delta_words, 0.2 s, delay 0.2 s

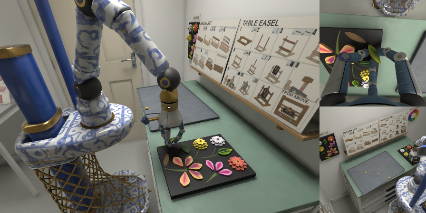R 20 410 455, 0 100 -1, 26 1 96, 22, tips 0 -18 146, 18 10 147, -15 9 146. Base. Camera 470, -3 49 87, 100 6 0

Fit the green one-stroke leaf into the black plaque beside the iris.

R left 13 down 2 near 42 ccw 23 close 15t500501499i496497499m502500499 B500500500
